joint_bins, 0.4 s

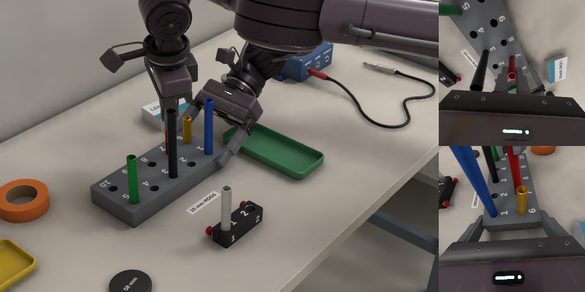R joints 73 -8 -109 40 -15 34 -112, 578 242 23, 0 85 -53, 100 0 0, 100. L joints 107 48 -117 80 -68 16 3, 586 307 112, 12 -13 -98, 86 -49 17, 14. Torso joints 710. Camera -100 997 728, 53 -63 -57, -76 -65 2

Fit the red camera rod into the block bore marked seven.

128 128 128 129 128 127 128 208 124 88 119 89 105 140 123 0 128
